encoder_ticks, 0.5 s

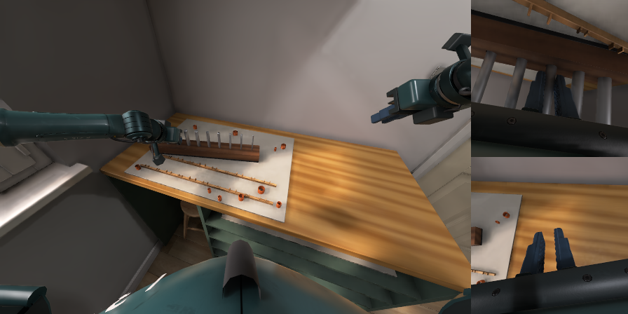R joints 126 79 -102 120 -99 76 42, 472 -350 232, 64 0 -76, 0 -100 0, 15. L joints 108 51 -121 105 -129 44 -110, 597 240 68, 71 -8 -70, 10 100 -1, 14. Torso joints 266. Base. Head 1 42. Camera 112 2 419, 74 2 -67, 3 -100 0
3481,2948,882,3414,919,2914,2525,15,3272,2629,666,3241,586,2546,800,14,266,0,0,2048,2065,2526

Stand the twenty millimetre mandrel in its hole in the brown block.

3481,2948,882,3414,920,2914,2525,15,3268,2627,663,3241,577,2548,804,33,266,0,0,2048,2065,2526
